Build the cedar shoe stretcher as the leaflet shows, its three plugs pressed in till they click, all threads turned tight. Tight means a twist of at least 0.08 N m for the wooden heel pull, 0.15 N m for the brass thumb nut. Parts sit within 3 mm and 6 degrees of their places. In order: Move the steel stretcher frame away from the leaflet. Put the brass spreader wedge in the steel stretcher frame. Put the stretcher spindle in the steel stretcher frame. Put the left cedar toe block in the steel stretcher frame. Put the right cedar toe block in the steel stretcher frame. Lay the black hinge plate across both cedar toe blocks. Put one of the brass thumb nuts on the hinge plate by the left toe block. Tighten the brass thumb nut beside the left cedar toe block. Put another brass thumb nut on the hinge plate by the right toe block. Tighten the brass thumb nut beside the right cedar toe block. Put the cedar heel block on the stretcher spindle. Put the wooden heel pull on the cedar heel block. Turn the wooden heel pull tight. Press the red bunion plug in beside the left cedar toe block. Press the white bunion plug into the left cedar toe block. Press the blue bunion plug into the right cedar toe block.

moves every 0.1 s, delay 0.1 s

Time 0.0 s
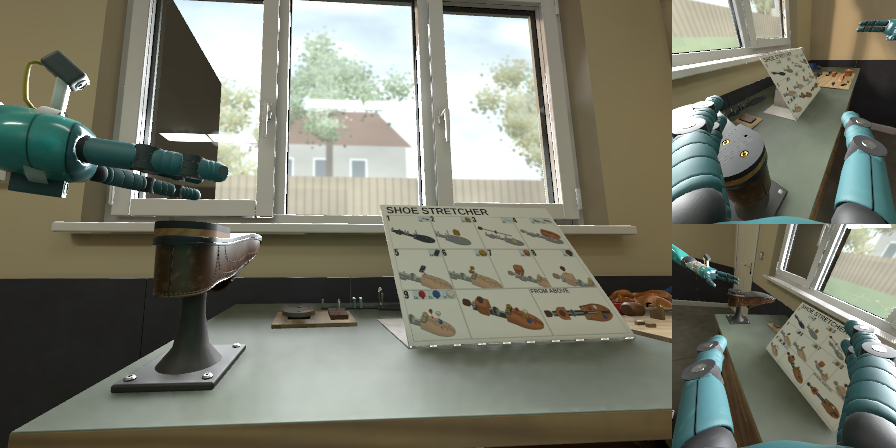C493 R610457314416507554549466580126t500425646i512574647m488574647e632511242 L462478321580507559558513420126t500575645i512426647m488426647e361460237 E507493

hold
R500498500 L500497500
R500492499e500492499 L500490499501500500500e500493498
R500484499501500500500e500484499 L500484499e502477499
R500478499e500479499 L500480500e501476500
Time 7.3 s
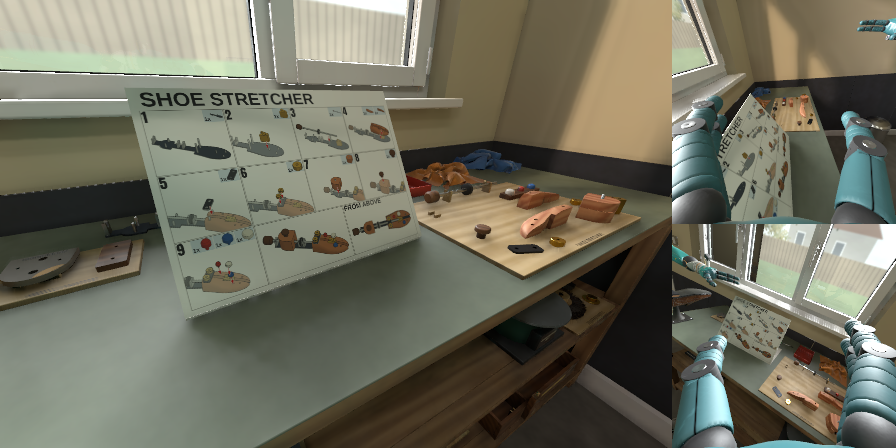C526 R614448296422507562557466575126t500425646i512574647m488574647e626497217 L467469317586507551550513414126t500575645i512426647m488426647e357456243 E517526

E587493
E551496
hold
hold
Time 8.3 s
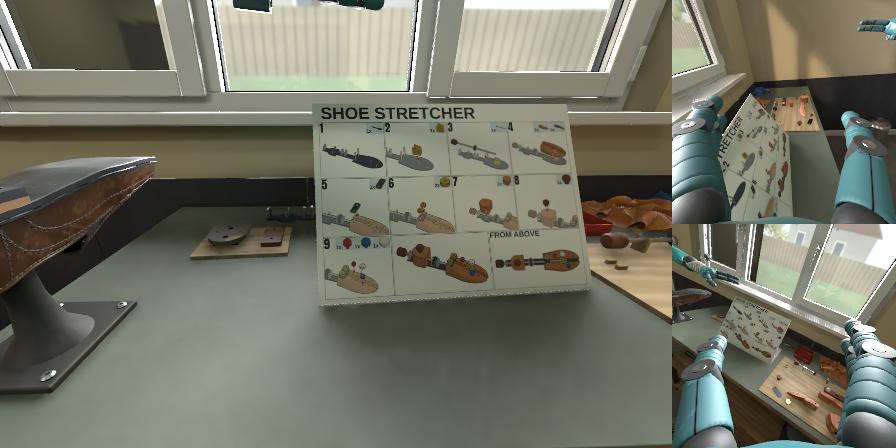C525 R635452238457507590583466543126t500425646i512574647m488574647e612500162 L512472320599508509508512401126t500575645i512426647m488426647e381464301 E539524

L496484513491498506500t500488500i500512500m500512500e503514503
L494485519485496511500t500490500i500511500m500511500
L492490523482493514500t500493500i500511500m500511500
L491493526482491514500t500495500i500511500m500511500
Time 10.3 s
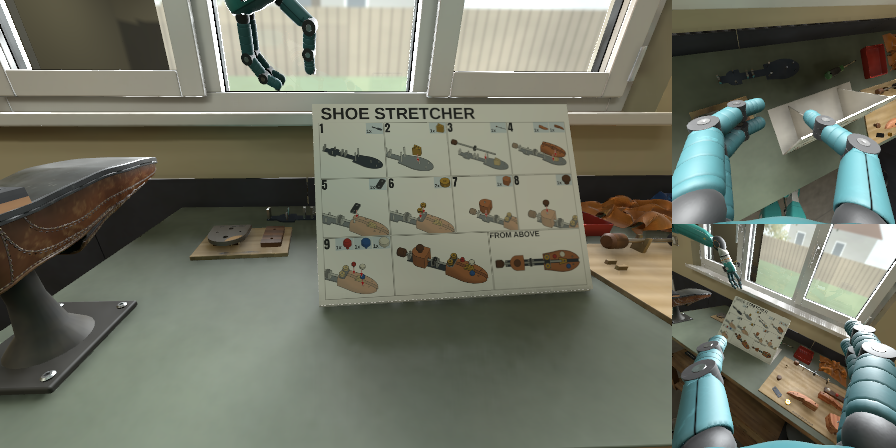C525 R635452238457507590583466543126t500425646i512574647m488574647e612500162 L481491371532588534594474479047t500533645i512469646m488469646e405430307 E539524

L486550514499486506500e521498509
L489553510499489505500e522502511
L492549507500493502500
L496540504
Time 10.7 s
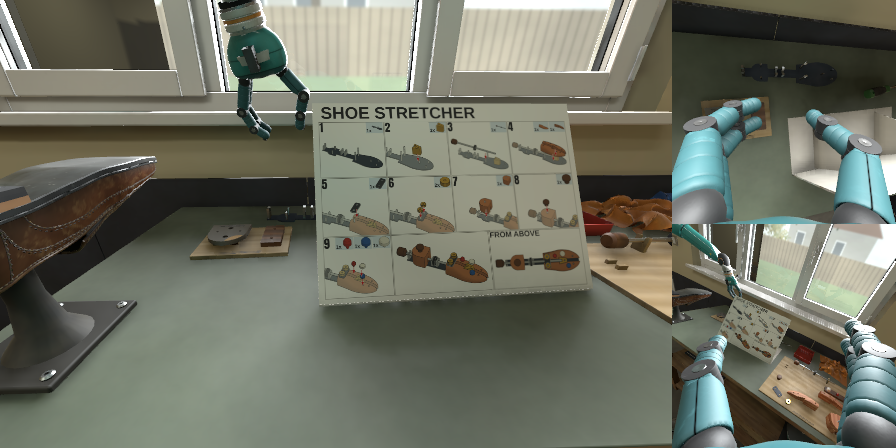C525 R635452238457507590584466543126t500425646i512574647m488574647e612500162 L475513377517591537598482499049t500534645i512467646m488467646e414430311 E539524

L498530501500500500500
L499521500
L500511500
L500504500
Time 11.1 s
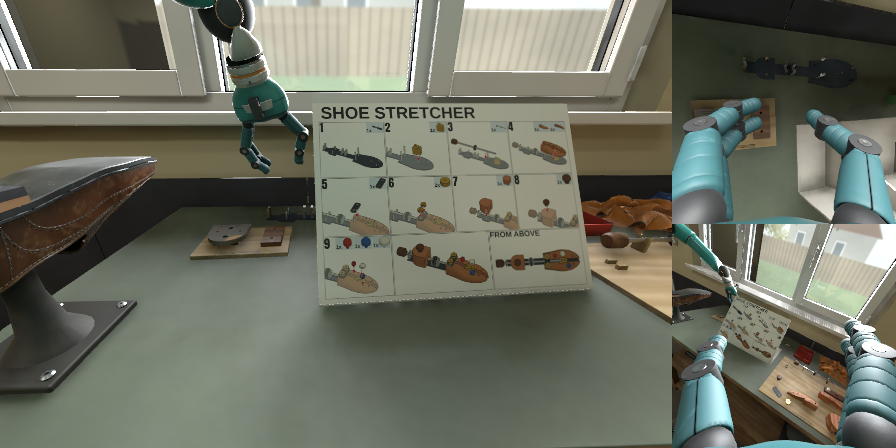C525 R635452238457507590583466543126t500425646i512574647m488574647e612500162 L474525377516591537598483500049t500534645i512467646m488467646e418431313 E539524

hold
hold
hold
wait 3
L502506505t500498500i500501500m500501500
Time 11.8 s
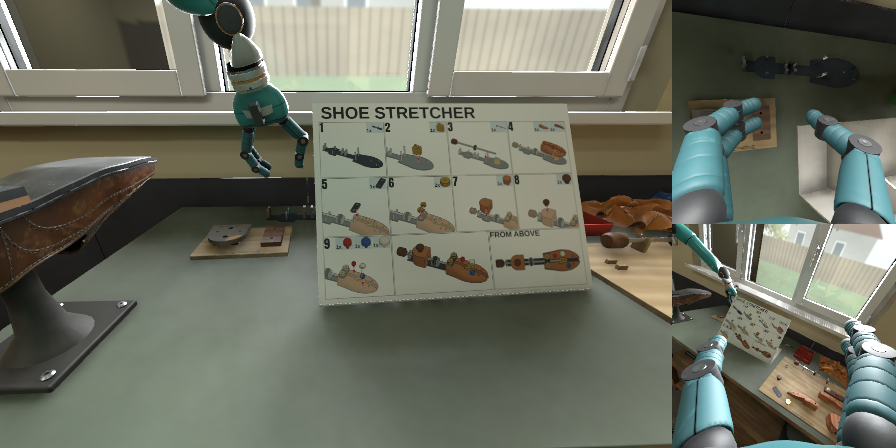C525 R635452238457507590583466543126t500425646i512574647m488574647e612500162 L474526377516591537598482500049t500534645i512467646m488467646e418431313 E539524

L504513510t500491498i500506499m500506499
L507520516t500497499i500502500m500502500
L509525520t500490498i500508499m500508499
L509527522500499500500t500503501i500500501m500500501
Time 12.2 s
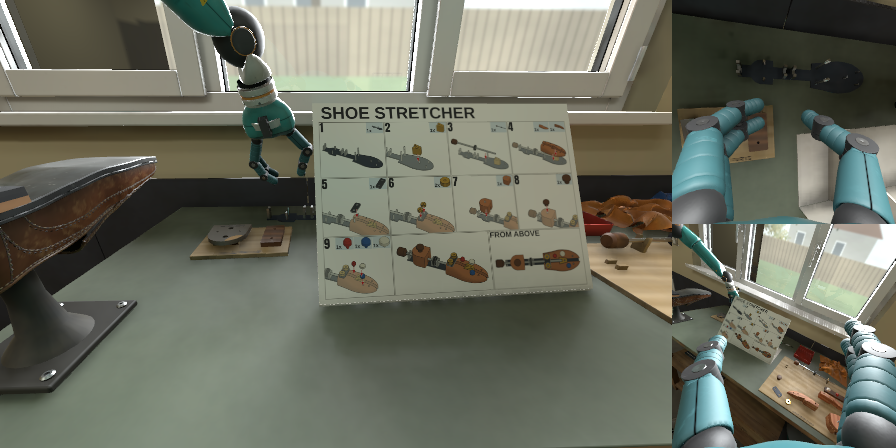C525 R635452238457507590584466543126t500425646i512574647m488574647e612500162 L476534384516591537598483500040t500528644i512471646m488471646e427436318 E539524

L508527522
L508527522
L507521517
L503510508501499500500
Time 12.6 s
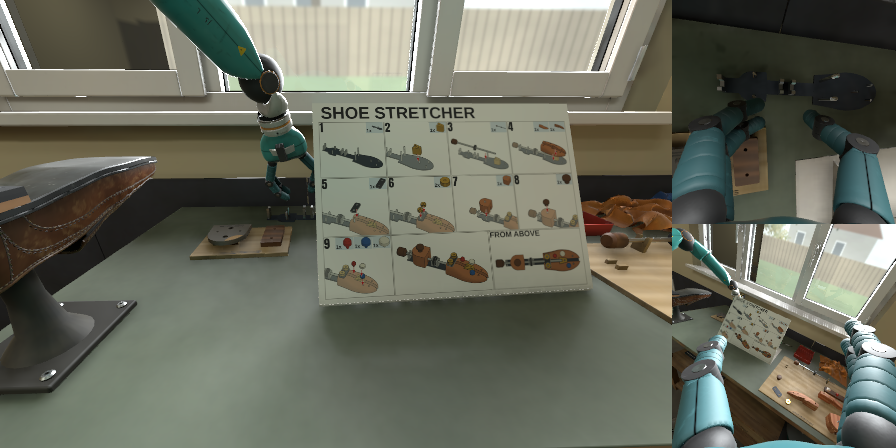C525 R635452238457507590584466543126t500425646i512574647m488574647e612500162 L480545393516592537598483501043t500531645i512471647m488471647e436447322 E539524

hold
L500499500
hold
hold
hold
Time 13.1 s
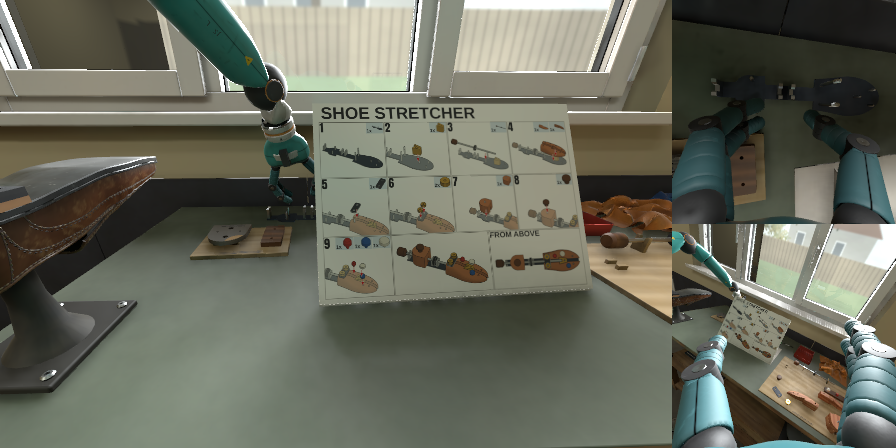C525 R635452238457507590583466543126t500425646i512574647m488574647e612500162 L480546394515591538598483502043t500531645i512471647m488471647e437447322 E539524

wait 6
L496495494t500501500i500498500m500498500e490495498
L491488487e482486495
L486480480e476477491
L482476474e472472487
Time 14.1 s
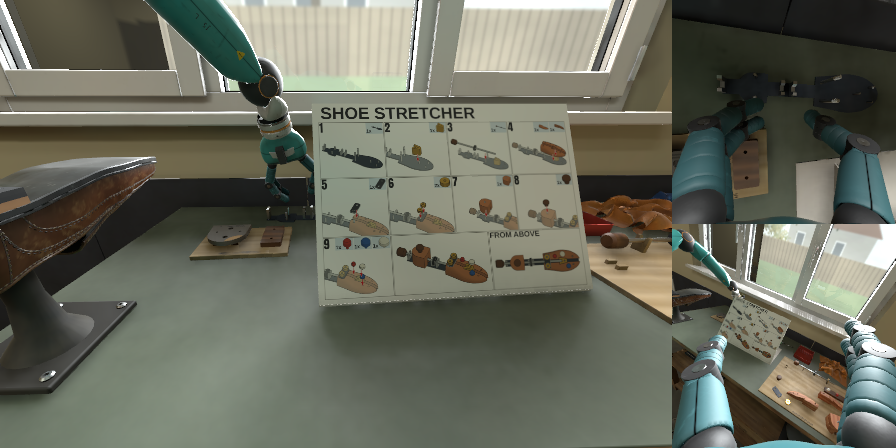C524 R637450239457507590584466543126t500425646i512574647m488574647e614499163 L479540391516591538598483502045t500531645i512469647m488469647e432440321 E539524

L481473472e466474484
L481473471
L480473472
L479475471
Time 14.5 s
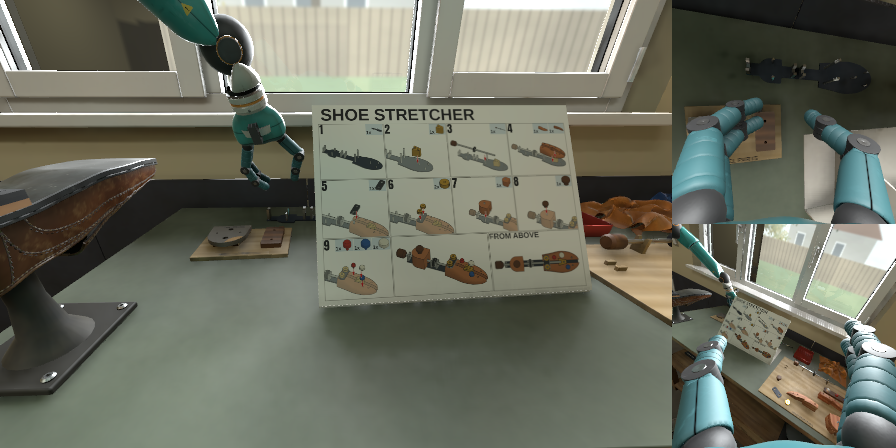C524 R637451239457507590583465543126t500425646i512574647m488574647e613499163 L471529378516591538598482501045t500532645i512469647m488469647e415431313 E539524

L481475473499499500500e446516481
L482476473e442538483
L485481477e450551488
L489484484e467545491
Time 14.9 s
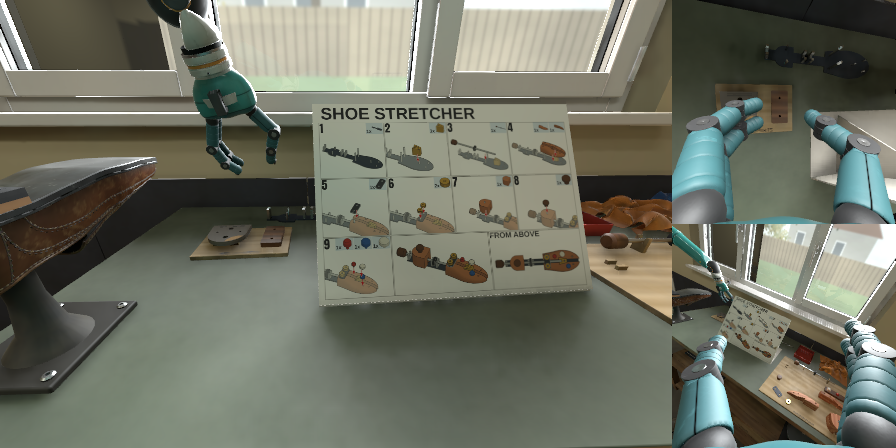C525 R635452238457507590584466543126t500425646i512574647m488574647e612500162 L461519365516591538598482502046t500532645i512469647m488469647e389447305 E539524

L493492491499500501500e486526496
hold
hold
L500499500
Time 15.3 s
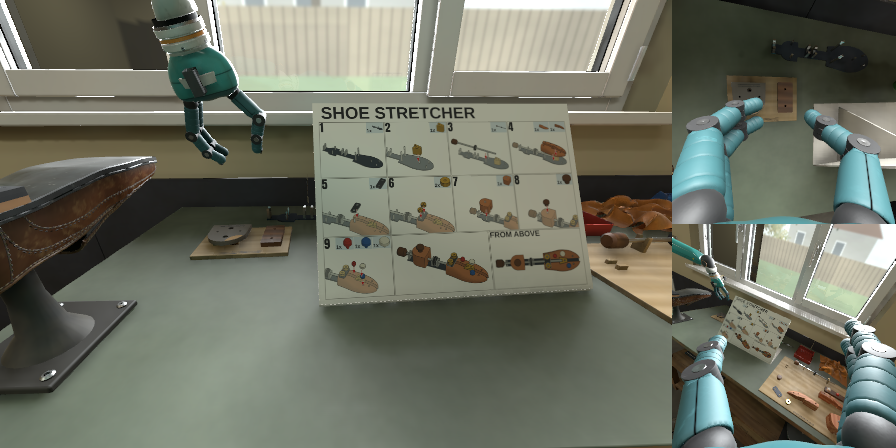C525 R635452238457507590584466543126t500425646i512574647m488574647e612500162 L459516362516591538598483502046t500532645i512469647m488469647e385454304 E539524

hold
hold
hold
L499501502500499500500
L498502505e499504501
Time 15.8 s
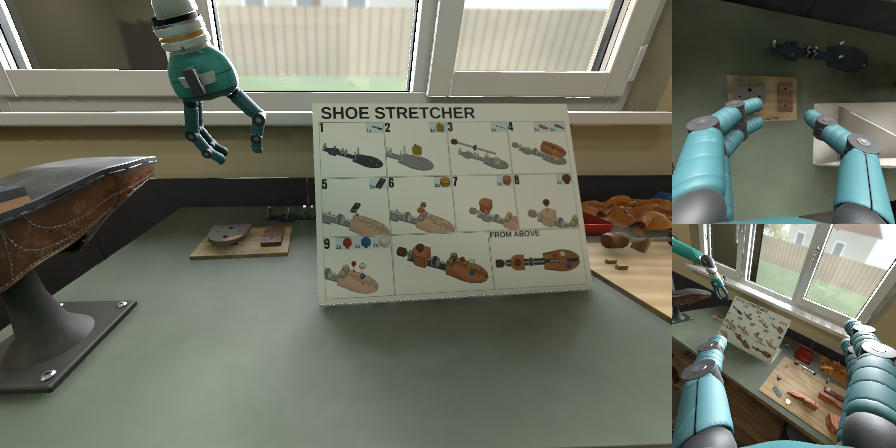C525 R635452238457507590583466543126t500425646i512574647m488574647e612500162 L459516362515591538598483502046t500532645i512469647m488469647e385454304 E539524

L497504507500499499500e499509502
L497505509500498499500e500510503
L498507510e502511505
L499509511500498499500e501515505
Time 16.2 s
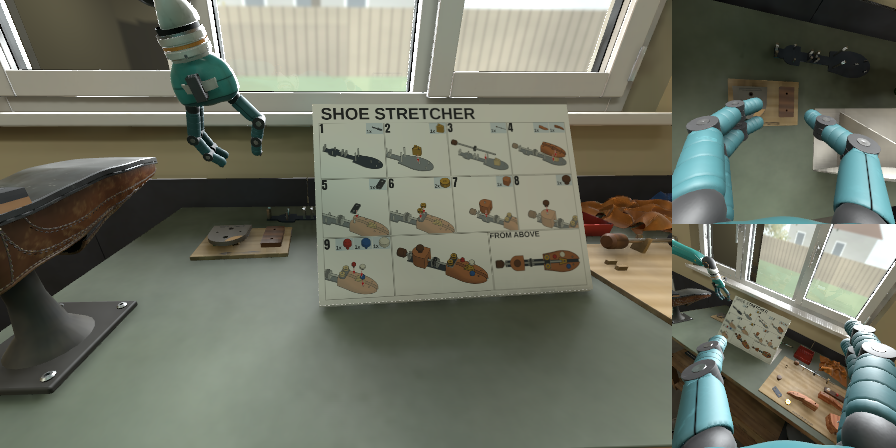C525 R635452238457507590584466543126t500425646i512574647m488574647e612500162 L458519366515591538598482504046t500532645i512469647m488469647e385458305 E539524

L501509512e504514507
L503511511e505514508
L507511511
L509510510
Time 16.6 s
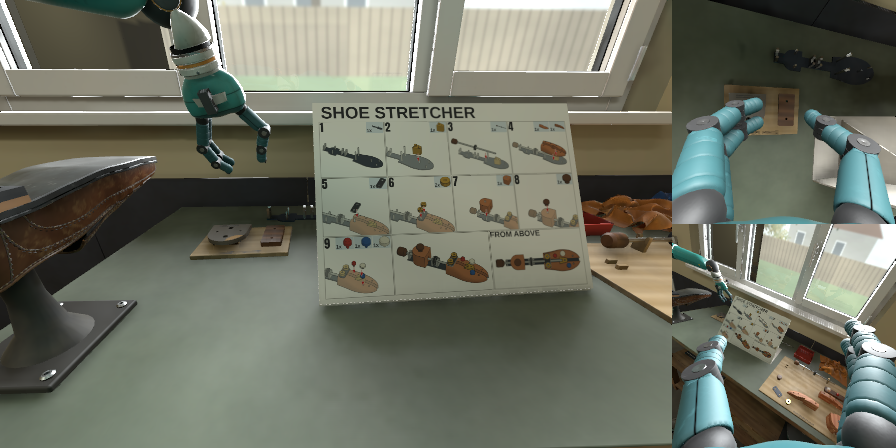C525 R635452238457507590584466543126t500425646i512574647m488574647e612500162 L459522370516591538598481506046t500532645i512469647m488469647e387463307 E539524

L511510509e511511510
L512510508500501501500e512509511
L512508507500502501500e510508509
L511509505500502501500e511507509
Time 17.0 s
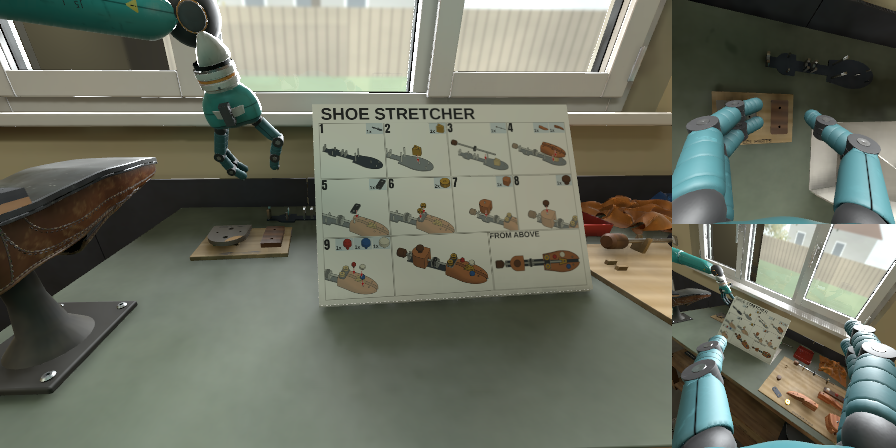C525 R635453238457507590584466543126t500425646i512574647m488574647e612501162 L464528374515592537598482504046t500532645i512469647m488469647e392470313 E539524

L510502505e508502506
L507503503500501501500e505503504
L504502502e504502503
hold
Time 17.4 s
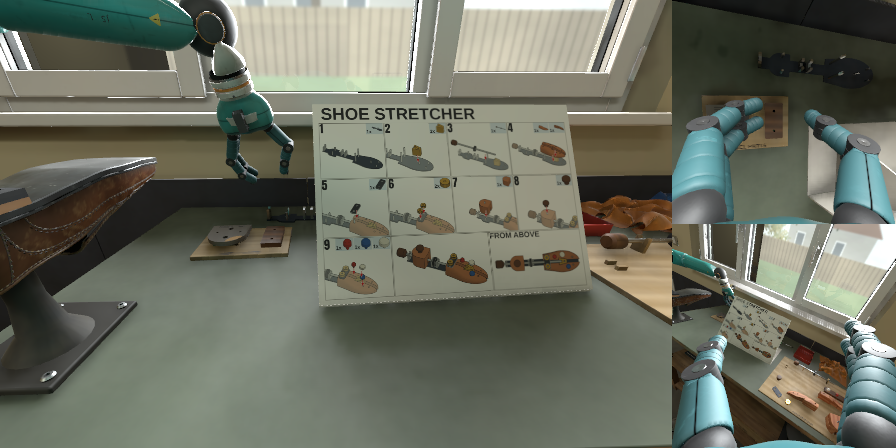C525 R635452238457507590583466543126t500425646i512574647m488574647e612500162 L468529376515591538599483502046t500532645i512469647m488469647e395471315 E539524

hold
hold
L503505505t500499500i500501500m500501500
L507511511
L511518517
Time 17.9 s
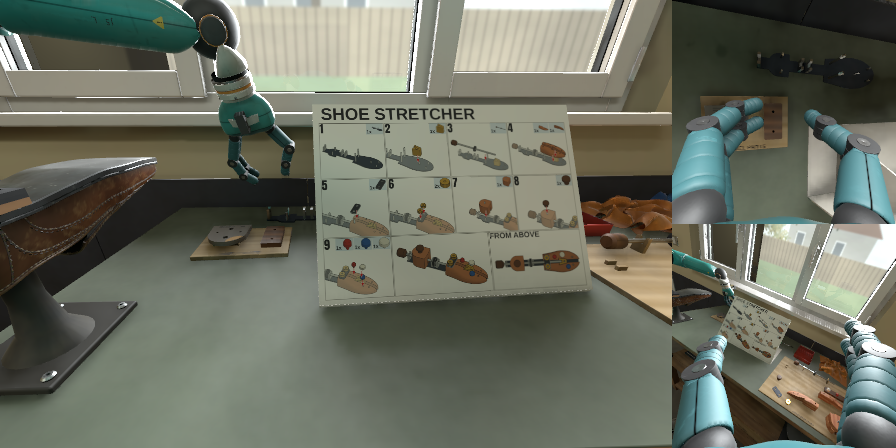C525 R635452238457507590583466543126t500425646i512574647m488574647e611500162 L469530378515591538598483502045t500531645i512469647m488469647e397474317 E539524

L513522522
L514524524
L515524524
L515524524
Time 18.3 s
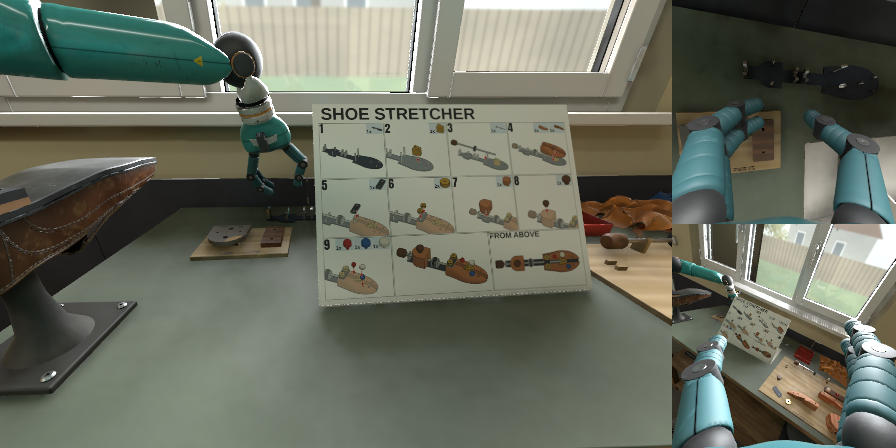C525 R635452238457507590584466543126t500425646i512574647m488574647e612500162 L475540387515592537598483502044t500531645i512470647m488470647e407485321 E539524

L514524523
L511519519
L508513513
L503507507
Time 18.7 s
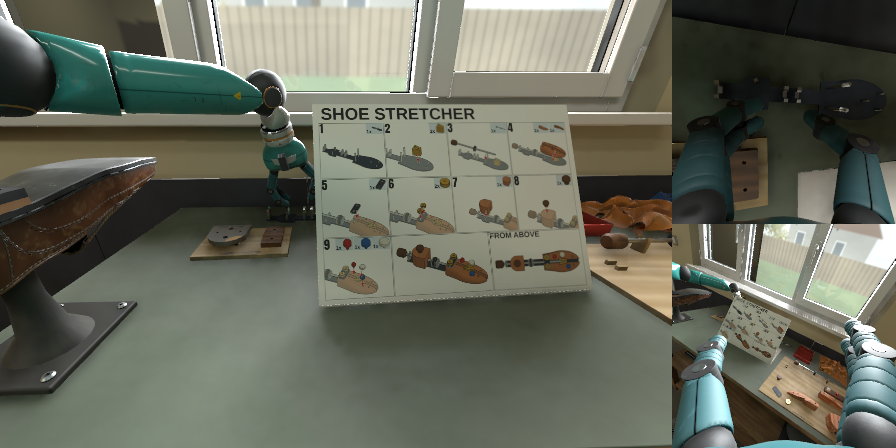C525 R635452238457507590584466543126t500425646i512574647m488574647e612500162 L480549396515592537598483502044t500531645i512470647m488470647e417491324 E539524

hold
L500500500
hold
hold
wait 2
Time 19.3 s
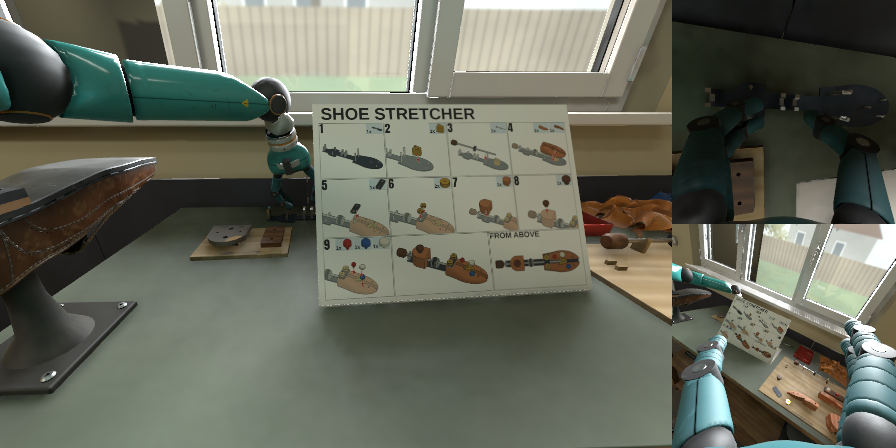C525 R635452238457507590583466543126t500425646i512574647m488574647e611500162 L481550397515591538598483502044t500531645i512470647m488470647e418492324 E539524

hold
L502503502
L504506503500501500500
L505509505
L505511506
L504512506
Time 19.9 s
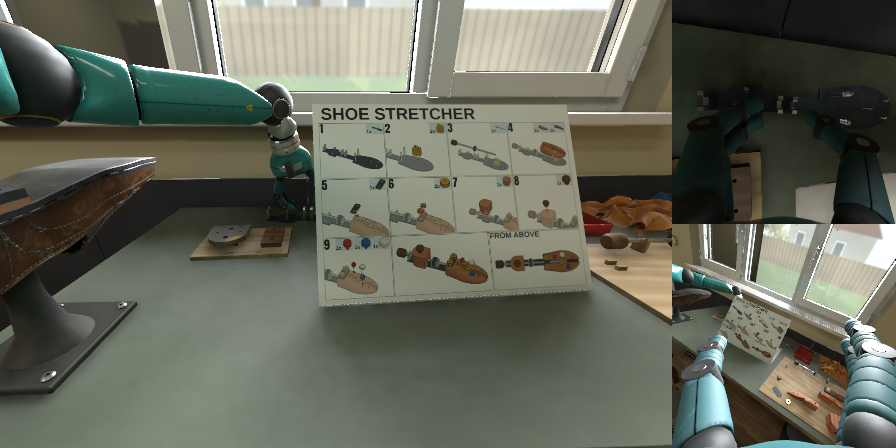C525 R635452238457507590583466543126t500425646i512574647m488574647e611500162 L483553399516591538598483501044t500531645i512470647m488470647e421494324 E539524

L502511505
L501508503
L500505502
hold
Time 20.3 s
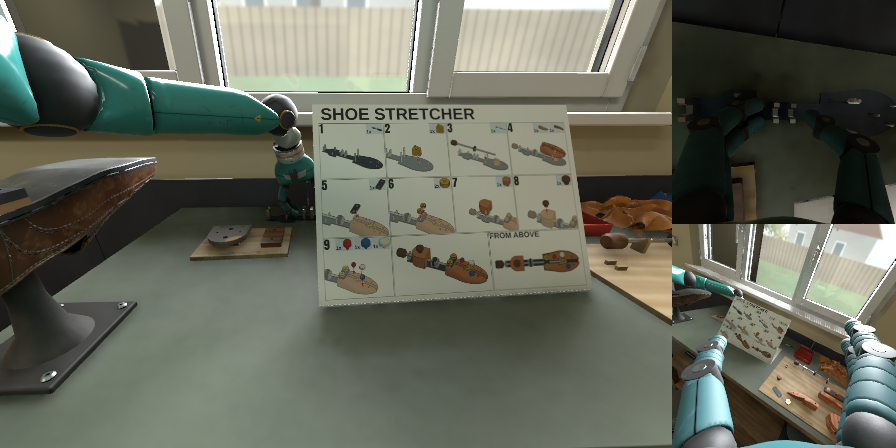C525 R635452238457507590583466543126t500425646i512574647m488574647e611500162 L484557401516591538598482501043t500531645i512470647m488471646e424495325 E539524

L499503501
Lm500497500
hold
Lt500496500i500504500m500503500
Lt500495500i500505500m500504500
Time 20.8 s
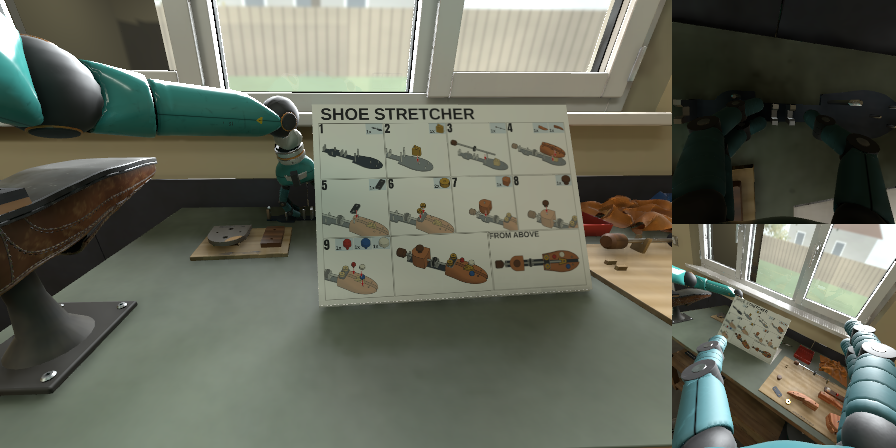C524 R637451239457507590584466543126t500425646i512574647m488574647e614499163 L486555402515591538598483501041t500530645i512470647m488473646e426494326 E539524

Li500505500
Lt500495500i500505500m500504501
Lt500496500i500505500m500504501
Lt500496500i500505500m500504500
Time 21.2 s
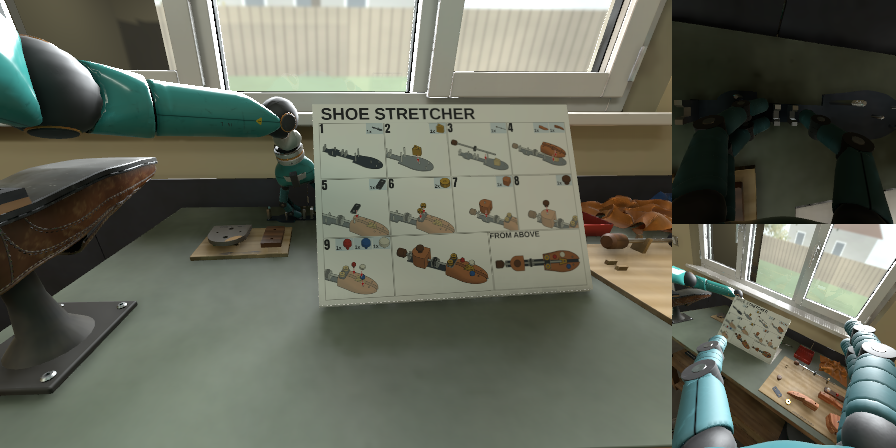C525 R635452238457507590583466543126t500425646i512574647m488574647e612500162 L484557401516591538598483501029t500524645i512477647m488478647e424496325 E539524

Lt500496500i500505500m500506500
Lt500496500i500505500m500506500
Lt500496500i500505500m500501500
Lt500501500i500505500m500500499
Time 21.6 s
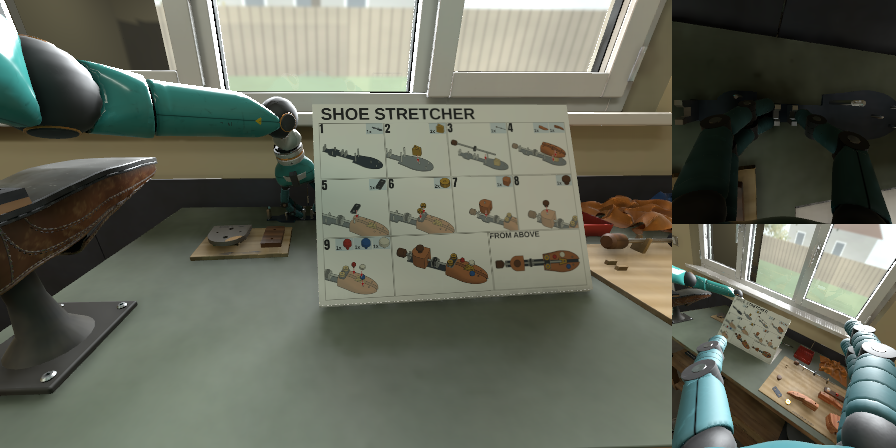C525 R635452238457507590583466543126t500425646i512574647m488574647e612500162 L484557401516591538598483501022t500521646i512482647m488481647e424496325 E539524

Lt500499500i500501500m500503499
Lt500487495i500509496m500513496
Lt500474488i500518492m500522492
Lt500467482i500525488m500528488
hold
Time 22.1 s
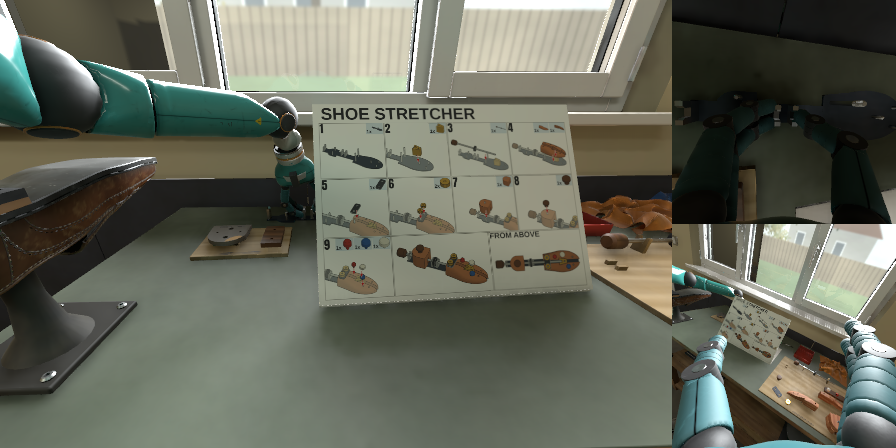C525 R635452238457507590583466543126t500425646i512574647m488574647e612500162 L484558401515591538598483502018t500519645i512485646m488483647e424496325 E539524

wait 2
Lt500474487i500519492m500522491
Lt500478490i500516494m500519493
L500498499
L500496498
L500493498
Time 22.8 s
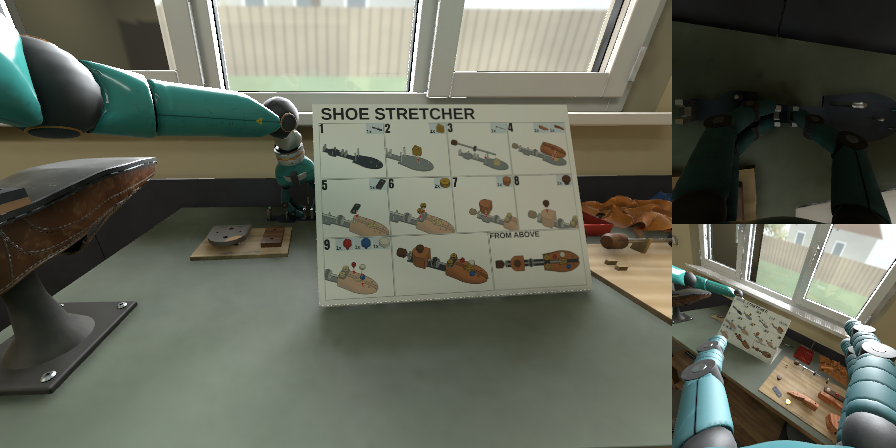C525 R635452238457507590583466543126t500425646i512574647m488574647e612500162 L484557401515591538599483501018t500519645i512484646m488483647e424496325 E539524

L500491498t500475488i500519492m500522491
L500490498t500472485i500521491m500525489
L500488497t500469483i500523489m500527487
L500488497t500477486
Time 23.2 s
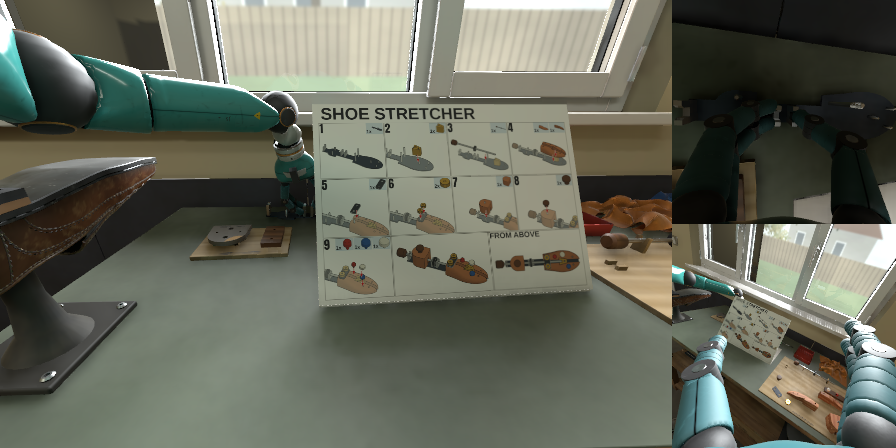C525 R635452238457507590583466543126t500425646i512574647m488574647e612500162 L484554400515591538598483502000t500502638i512496642m488494643e422493325 E539524

L500492497t500488494i500513494m500514493
L500496498t500516510i500490506m500490506
L500499499t500512510i500494506m500494506
Lt500509507i500496504m500497504
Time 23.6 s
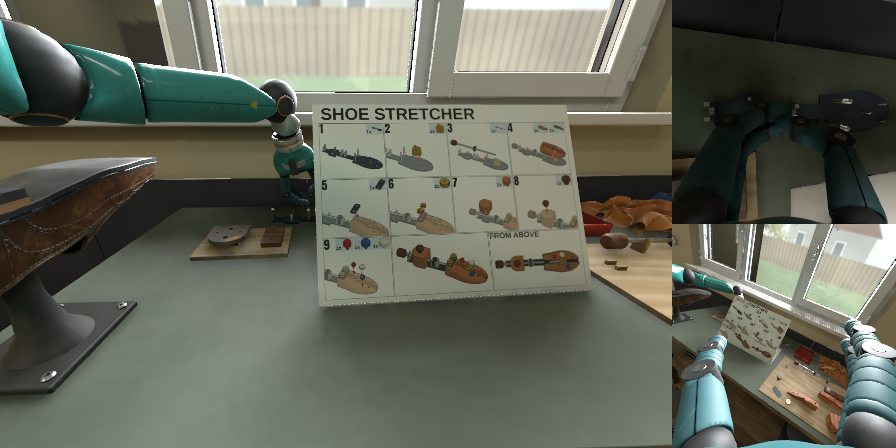C524 R637451239457507590584466543126t500425646i512574647m488574647e614499163 L486549400516591538598483501000t500503640i512495644m488495644e423491326 E539524

L500500500t500501503i500502502m500502502
Lt500496500i500504500m500504500
Lt500496500
Lt500490495i500508496m500509496
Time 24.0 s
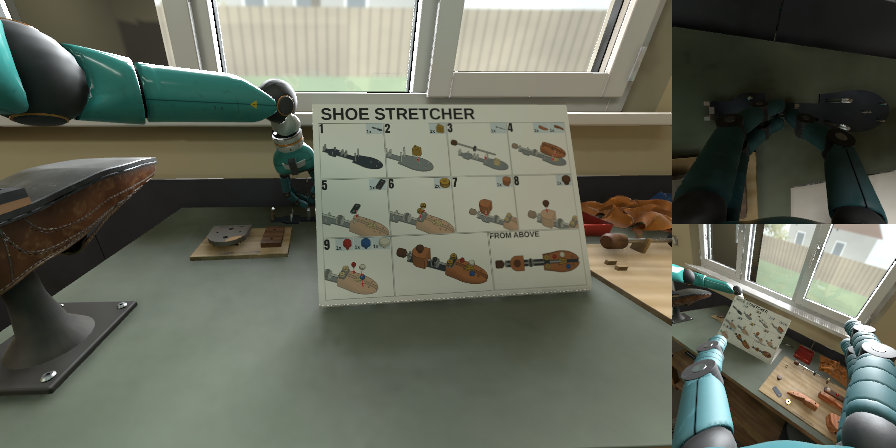C525 R635452238457507590584466543126t500425646i512574647m488574647e611500162 L484550399516591538598483501000t500508645i512494647m488495647e421492325 E539524

Lt500480488i500517491m500517491
Lt500472481i500523487m500524486
Lt500480488i500517492m500517491
Lt500488493i500510495m500511495
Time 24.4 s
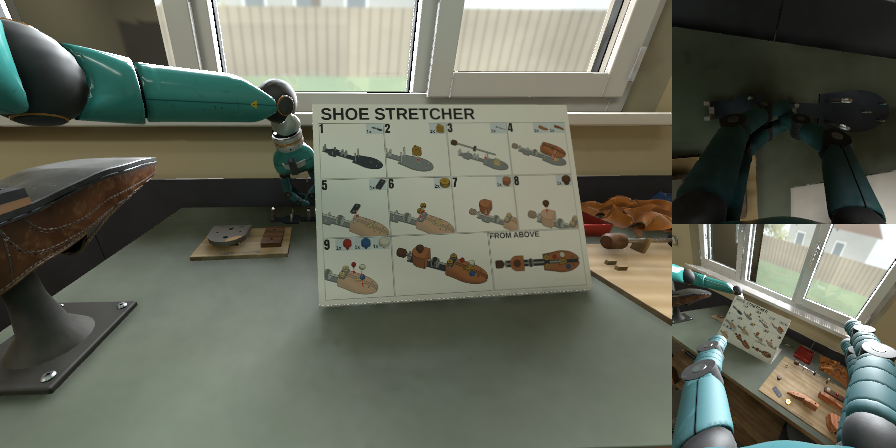C525 R635452238457507590583466543126t500425646i512574647m488574647e612500162 L484550399516591538598483501000t500501642i512500644m488500644e421492325 E539524

Lt500494496i500505497m500506497
L501500500499500501500t500499498i500500499m500500499
L502500499498500502500t500513501i500486501m500486501
L503500498497500503500t500527503i500475503m500476502
L504501498496500504500t500528503i500477502m500471502
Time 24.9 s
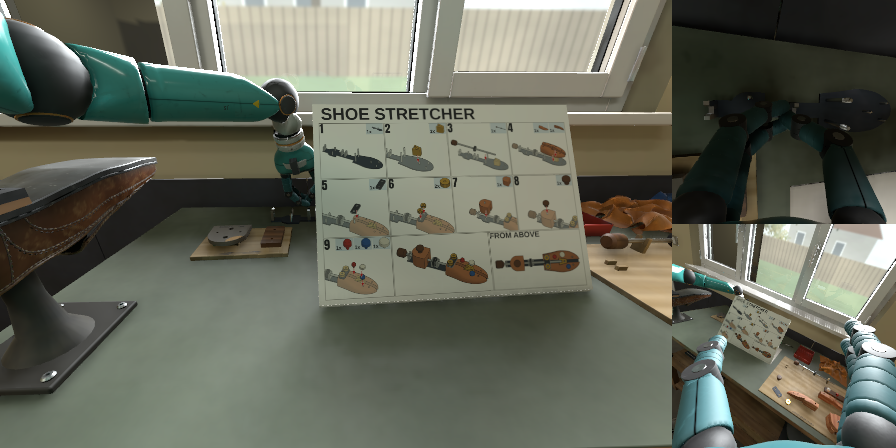C525 R635452238457507590583466543126t500425646i512574647m488574647e612500162 L484551399514592536599485502000t500508642i512493645m488494645e423492326 E539524

L504501498496499504500t500520501i500480501
L505501497495499504500t500509500i500489500m500489500
L504500498496500504500t500503500i500494500
L503500498497500503500m500499500
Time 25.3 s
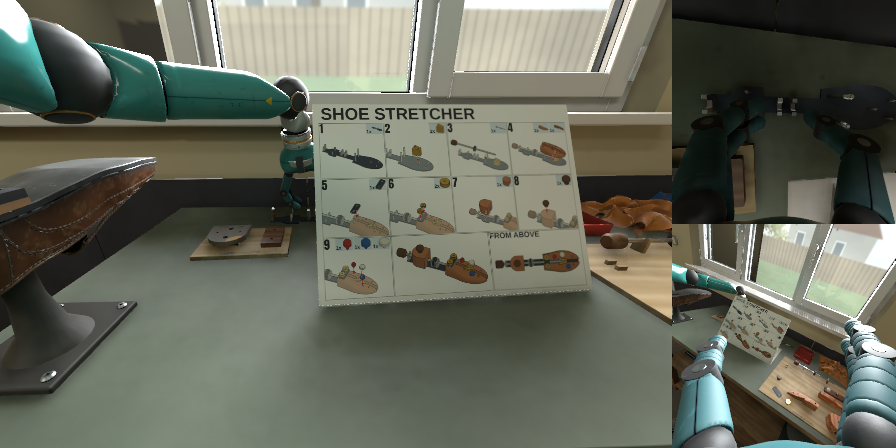C525 R635452238457507590583466543126t500425646i512574647m488574647e611500162 L486551397508595530600491503045t500532645i512470647m488470647e429492327 E539524

Lt500499500
L500500500
Li500501500m500501500
hold
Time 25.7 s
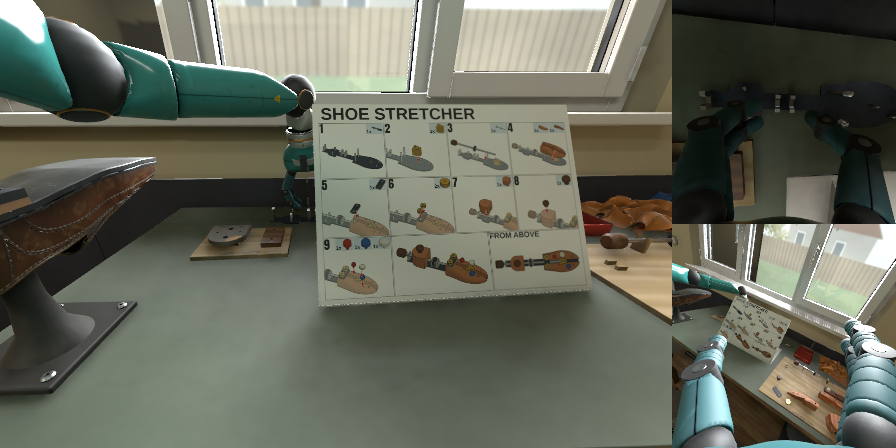C525 R635452238457507590583466543126t500425646i512574647m488574647e611500162 L487551397506596528600493503045t500532645i512470647m488469647e430492327 E539524

L500502500
L500504501
L500506502
L501508502
L501509502
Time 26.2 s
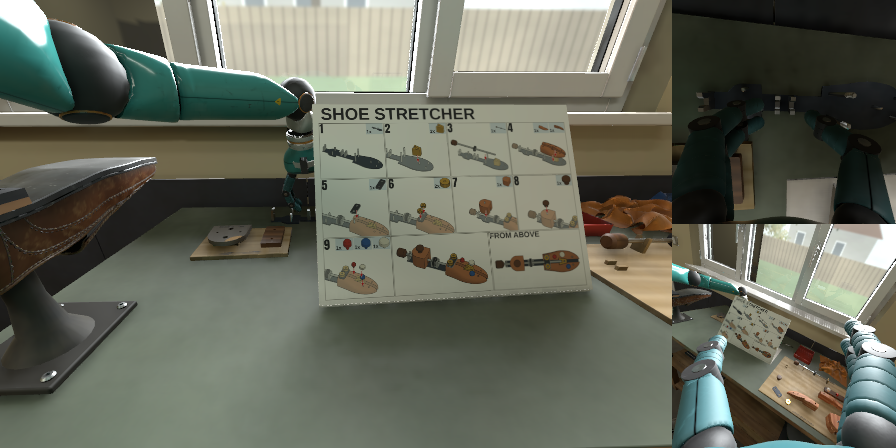C525 R635452238457507590583466543126t500425646i512574647m488574647e612500162 L487553398506596528600493503044t500532645i512470647m488470647e432493327 E539524

L500509503
L500508503
L500507502
L501506501
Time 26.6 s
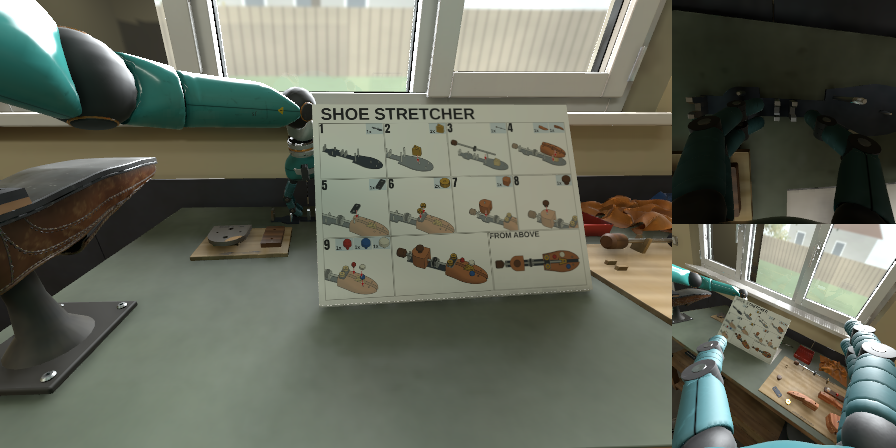C525 R635452238457507590583466543126t500425646i512574647m488574647e611500162 L487557399506596528600493503044t500532645i512470647m488470647e433494327 E539524

L501505502
L500504502
L499504501
hold
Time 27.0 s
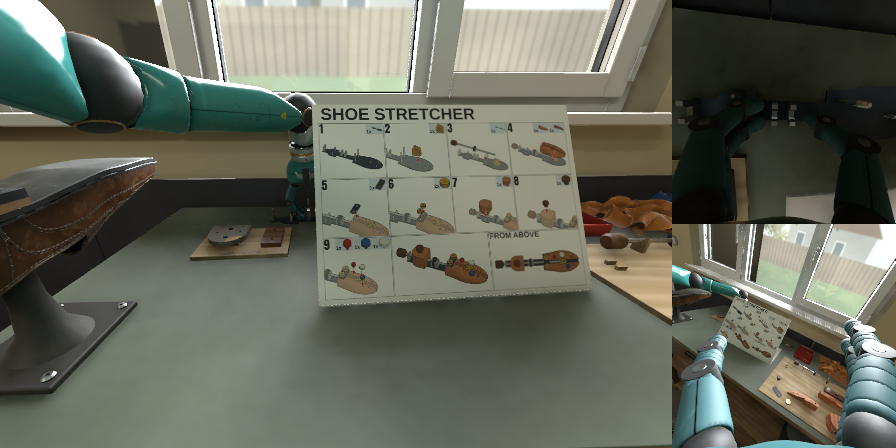C525 R635452238457507590583466543126t500425646i512574647m488574647e611500162 L487558399506596528600493503044t500532645i512470647m488472647e435495327 E539524

L499503500m500498500
Lm500497500
hold
Lm500496501
Lm500496501
Lm500495501
hold
Lm500494501
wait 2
L497502501m500493501
L496502501t500497501i500505500m500501501
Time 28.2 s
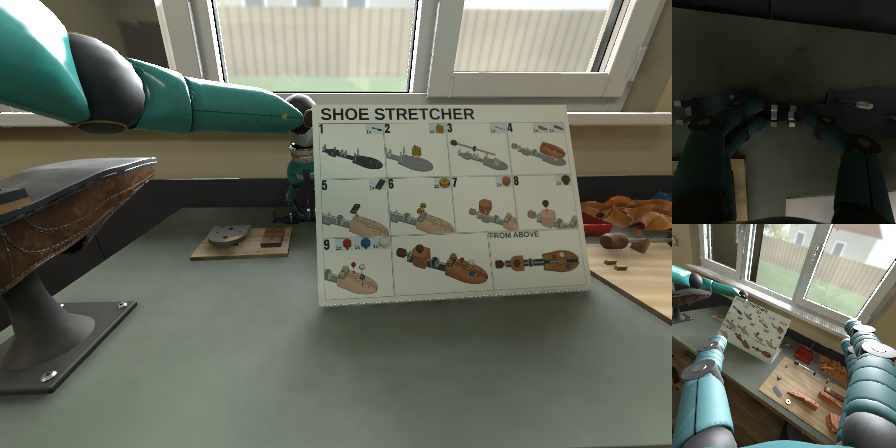C524 R637451239457507590584466543126t500425646i512574647m488574647e614499163 L490557400506596528600493503044t500532645i512470647m488472646e437493328 E539524

Lt500496501i500506500m500503501
Lt500496500m500504500
Lt500495500i500506500m500505500
Lt500494500i500506500m500505500
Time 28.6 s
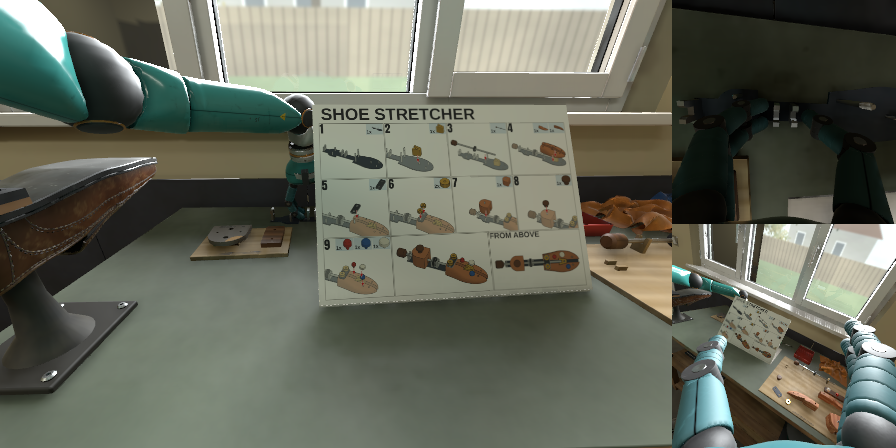C525 R635452238457507590583466543126t500425646i512574647m488574647e612500162 L487559400506596528600493504035t500528646i512475647m488475646e434495327 E539524

L500502501i500506500
Lt500495500i500506500m500504501
Lt500495500i500506500m500504501
Lt500499500i500506500m500504501
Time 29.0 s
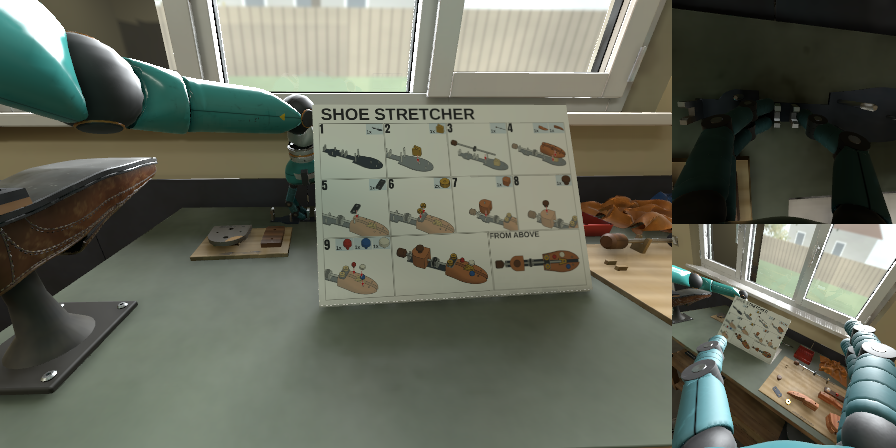C525 R635452238457507590583466543126t500425646i512574647m488574647e612500162 L486559400506596528600493504024t500522646i512482647m488479646e434495327 E539524

Li500501499m500505500
Lm500505500
Lm500505500
Lt500491497i500507498m500504498
Lt500479491i500517494m500514494
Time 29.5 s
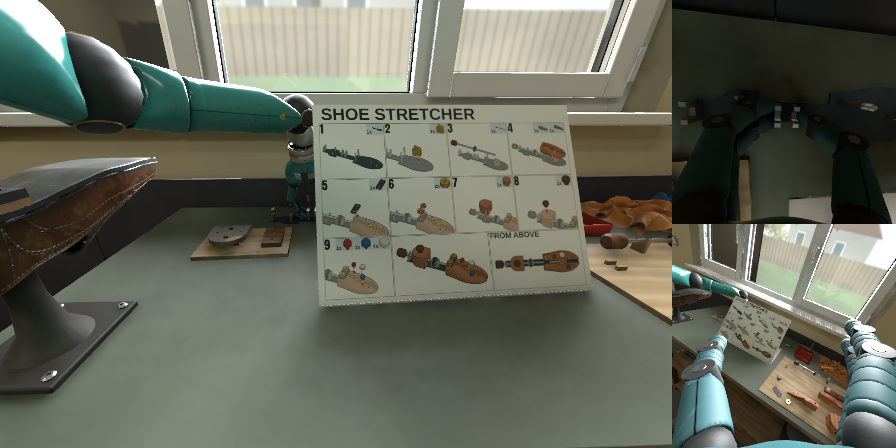C525 R635452238457507590583466543126t500425646i512574647m488574647e612500162 L486559400506596528600493504023t500523646i512483647m488483647e434495327 E539524

Lt500468484i500525489m500523489
Lt500467483i500527488m500525489
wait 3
Lt500469484
hold
hold
L500500500
L500499499
L501496498
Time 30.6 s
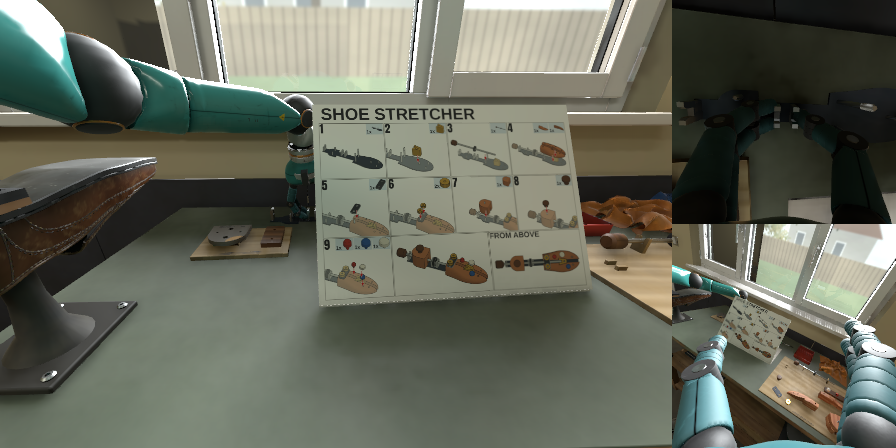C525 R635452238457507590583466543126t500425646i512574647m488574647e612500162 L486559400506596528600493504018t500519645i512484646m488484646e434495327 E539524

L501494498
L500491498
L500489497
L500487495
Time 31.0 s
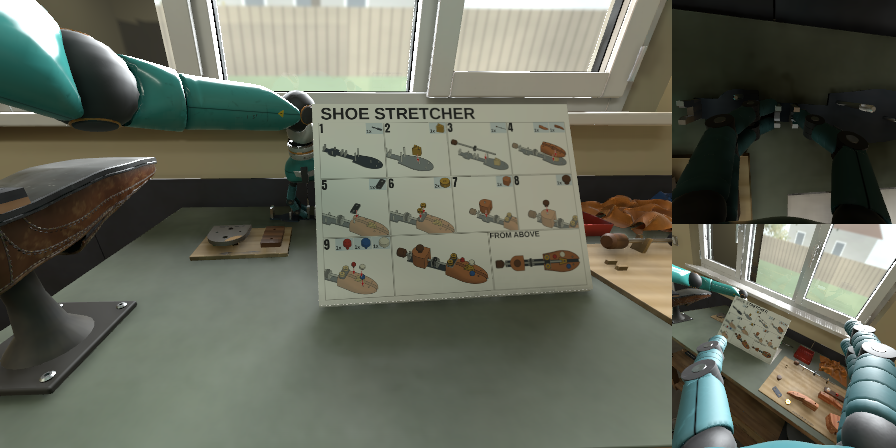C525 R635452238457507590583466543126t500425646i512574647m488574647e612500162 L486556399506596528600493504017t500519645i512485646m488484646e432493327 E539524

L501486495
L500491497
L501496499
L500498500
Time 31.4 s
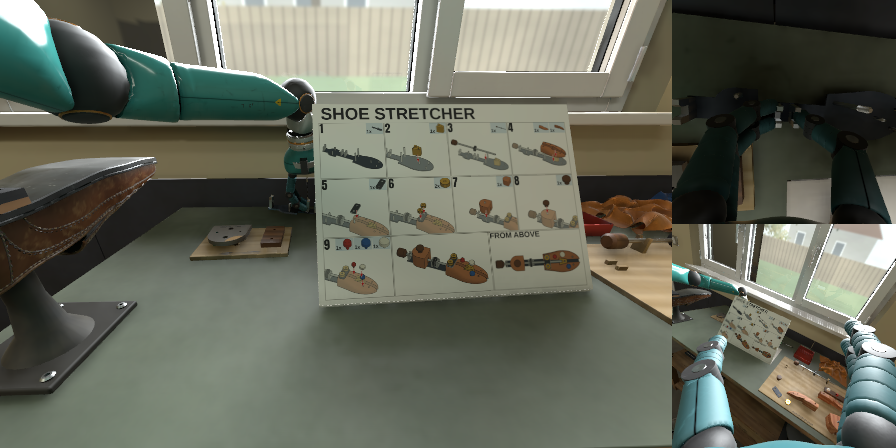C525 R635452238457507590583466543126t500425646i512574647m488574647e612500162 L487552397506596528600493503017t500519645i512486646m488484646e431492327 E539524

hold
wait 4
Lt500469483i500524488m500525488
hold
hold
